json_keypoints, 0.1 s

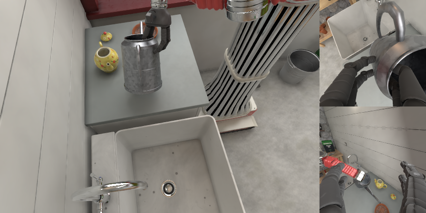R 446 -173 1562, 73 64 -24, 67 -74 7, 126, tips 18 -74 147, 18 74 147, -18 74 147, -18 -74 147. L 568 142 1140, 18 54 -82, 84 -52 -16, 0, tips 18 15 144, 18 1 144, -18 -1 144, -18 11 143. Camera 626 667 1713, -4 -44 -90, -98 17 -4
{"right": {"points": [357.9, -249.3, 1590.4, 396.6, -118.6, 1556.3, 494.5, -226.6, 1566.8], "thumb": [18.4, -73.8, 146.7], "index": [18.4, 73.6, 146.7], "middle": [-18.4, 73.6, 146.7], "ring": [-18.4, -73.6, 146.7]}, "left": {"points": [547.0, 77.3, 1238.6, 576.5, 136.6, 1138.0, 559.7, 147.0, 1141.2], "thumb": [18.4, 14.6, 144.1], "index": [18.4, 1.1, 143.9], "middle": [-18.4, -1.1, 143.8], "ring": [-18.4, 11.2, 143.2]}}

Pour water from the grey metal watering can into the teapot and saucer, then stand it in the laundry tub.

{"right": {"points": [356.7, -249.5, 1590.6, 395.5, -118.8, 1556.5, 493.4, -226.7, 1567.2]}, "left": {"points": [544.6, 76.8, 1241.3, 576.3, 135.7, 1141.2, 559.4, 146.1, 1144.0], "thumb": [19.3, -13.5, 126.1], "index": [16.4, 29.1, 124.9], "middle": [-20.4, 33.9, 116.8], "ring": [-20.4, -19.7, 124.2]}}
